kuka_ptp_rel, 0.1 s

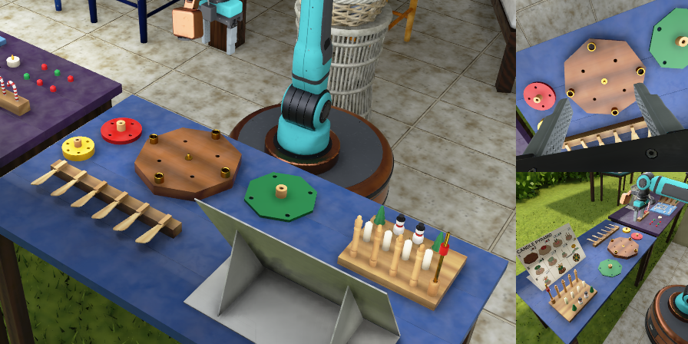R joints -2 -4 88 0 96 9, 608 24 334, 0 1 -100, 12 99 0, 70. Camera 1942 958 1230, -67 -40 -62, -54 84 5

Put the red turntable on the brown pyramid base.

PTP_REL {A1 1.99, A2 0.40, A3 1.57, A4 -0.25, A5 -2.16, A6 -0.01}
GRIP(46.1)
